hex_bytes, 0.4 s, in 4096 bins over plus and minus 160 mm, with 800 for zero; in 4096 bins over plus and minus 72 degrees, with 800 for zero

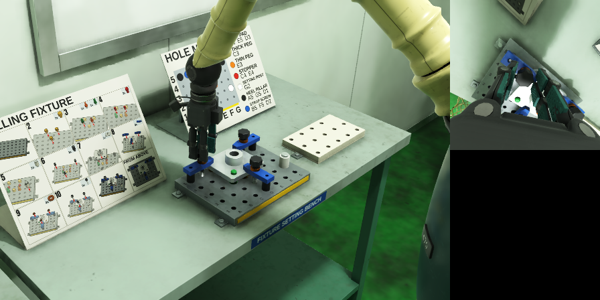R -35 807 1303, 0 100 0, 38 0 93, 38. Camera 913, 2 53 85, 100 -3 0

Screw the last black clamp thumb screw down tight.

8018028038028013DEFFF
